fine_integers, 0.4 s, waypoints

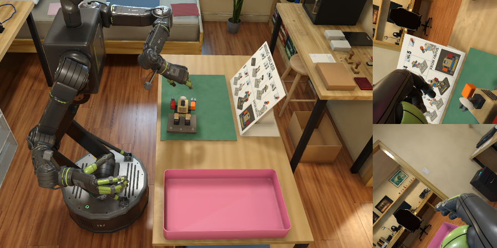R 219 -539 1097, 87 49 4, 49 -87 10, 96, tips 15 -12 123, 21 106 124, 4 106 125, -13 107 122, -28 104 102. L 446 -56 1041, 23 46 -86, -94 33 -8, 40, tips 15 -9 124, 15 -85 125, 6 -44 74, -10 -40 66, -22 -40 59. Base. Camera 383 -1183 1963, 6 69 -72, 100 -4 4
21884,-53906,109708,-18987,-6020,-20224,9600,1495,-1204,12306,2111,10565,12424,395,10633,12532,-1254,10669,12163,-2815,10436,10223,44554,-5639,104073,-15566,21393,3325,4033,1493,-888,12443,1501,-8463,12509,600,-4380,7399,-1016,-4022,6576,-2195,-3956,5920,0,0,0

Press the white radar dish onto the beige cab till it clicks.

21819,-53933,109725,-18998,-6035,-20232,9600,1492,-1201,12307,2112,10562,12425,393,10631,12533,-1256,10666,12164,-2815,10434,10224,43496,-1391,105762,-12405,23205,2462,4156,1503,-776,12436,1504,-8532,12505,574,-4390,7344,-1019,-4028,6564,-2163,-3890,5927,15,-39,0
